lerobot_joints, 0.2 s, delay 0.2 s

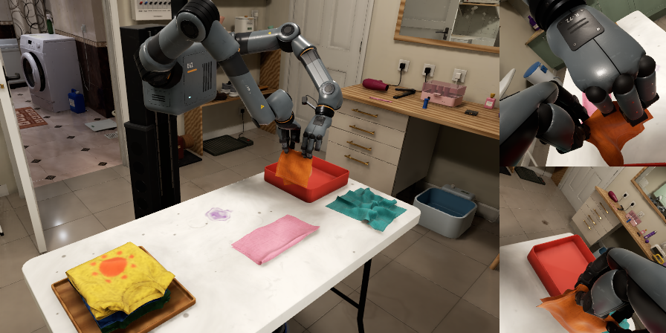R joints 122 48 -144 114 32 17 56, 494 -15 215, 9 0 -100, 2 100 0, 0, tips 17 45 121, 25 59 124, 6 56 124, -14 42 57. L joints 101 41 -122 76 -10 43 95, 575 -15 218, -4 0 -100, 1 100 0, 0, tips 18 -44 120, 25 -60 124, 6 -59 123, -14 -43 56. Torso joints 668. Base. Camera 886 -1198 735, -37 82 -43, 90 43 4
{"right_j1.pos": 122.4, "right_j2.pos": 47.5, "right_j3.pos": -144.2, "right_j4.pos": 114.0, "right_j5.pos": 31.8, "right_j6.pos": 17.0, "right_j7.pos": 56.0, "right_grip.pos": 0, "right_thumb_x.pos": 17.3, "right_thumb_y.pos": 44.8, "right_thumb_z.pos": 120.9, "right_index_x.pos": 24.6, "right_index_y.pos": 59.1, "right_index_z.pos": 124.3, "right_middle_x.pos": 5.6, "right_middle_y.pos": 55.9, "right_middle_z.pos": 123.6, "right_ring_x.pos": -13.5, "right_ring_y.pos": 42.4, "right_ring_z.pos": 56.5, "left_j1.pos": 101.0, "left_j2.pos": 41.2, "left_j3.pos": -122.3, "left_j4.pos": 75.9, "left_j5.pos": -9.7, "left_j6.pos": 42.5, "left_j7.pos": 95.4, "left_grip.pos": 0, "left_thumb_x.pos": 17.7, "left_thumb_y.pos": -44.0, "left_thumb_z.pos": 120.2, "left_index_x.pos": 24.7, "left_index_y.pos": -60.0, "left_index_z.pos": 123.9, "left_middle_x.pos": 5.6, "left_middle_y.pos": -59.4, "left_middle_z.pos": 123.0, "left_ring_x.pos": -13.6, "left_ring_y.pos": -42.9, "left_ring_z.pos": 56.2, "t1.pos": 668.1, "forward.pos": 0.0, "left.pos": 0.0, "turn_left.pos": 0.0}

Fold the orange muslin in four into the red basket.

{"right_j1.pos": 123.3, "right_j2.pos": 42.7, "right_j3.pos": -139.6, "right_j4.pos": 116.5, "right_j5.pos": 45.5, "right_j6.pos": 9.2, "right_j7.pos": 51.1, "right_grip.pos": 0, "right_thumb_x.pos": 18.8, "right_thumb_y.pos": 57.0, "right_thumb_z.pos": 115.8, "right_index_x.pos": 23.6, "right_index_y.pos": 49.5, "right_index_z.pos": 120.6, "right_middle_x.pos": 5.6, "right_middle_y.pos": 49.7, "right_middle_z.pos": 120.3, "right_ring_x.pos": -13.3, "right_ring_y.pos": 42.1, "right_ring_z.pos": 56.7, "left_j1.pos": 100.3, "left_j2.pos": 46.2, "left_j3.pos": -122.3, "left_j4.pos": 78.6, "left_j5.pos": -11.7, "left_j6.pos": 45.7, "left_j7.pos": 90.7, "left_grip.pos": 0, "left_thumb_x.pos": 18.8, "left_thumb_y.pos": -53.6, "left_thumb_z.pos": 116.4, "left_index_x.pos": 23.7, "left_index_y.pos": -51.8, "left_index_z.pos": 121.2, "left_middle_x.pos": 5.6, "left_middle_y.pos": -52.8, "left_middle_z.pos": 120.0, "left_ring_x.pos": -13.4, "left_ring_y.pos": -42.5, "left_ring_z.pos": 56.2, "t1.pos": 668.3, "forward.pos": 0.0, "left.pos": 0.0, "turn_left.pos": 0.0}
